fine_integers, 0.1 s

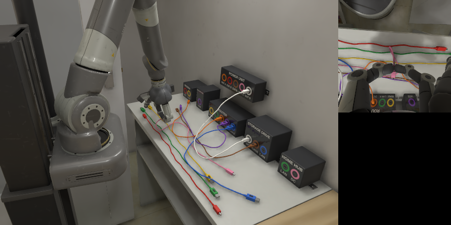R 365 321 59, 13 8 -99, -21 98 5, 0, tips 0 -14 158, 30 127 154, 0 8 160, -30 126 156. Camera 123 -699 648, 22 85 -47, 97 -25 0
36474,32104,5875,-3084,29882,959,0,0,-1365,15760,3034,12717,15426,0,846,16030,-3034,12628,15551

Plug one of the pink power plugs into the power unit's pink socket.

36790,29629,5962,-3136,29902,870,0,0,-1089,15602,3034,12687,15455,0,299,15682,-3034,12583,15520
